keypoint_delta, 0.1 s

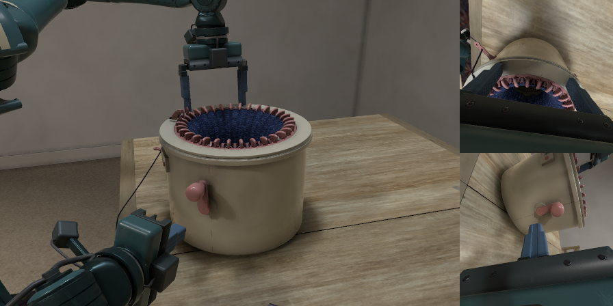R -83 330 464, 34 24 91, 24 -96 16, 0. L -34 235 797, 3 100 -7, 94 0 35, 110. Camera 448, -1 40 91, 100 2 0

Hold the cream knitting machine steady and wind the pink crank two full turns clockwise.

R493496536492499504494490505 L501511501503501501495499498
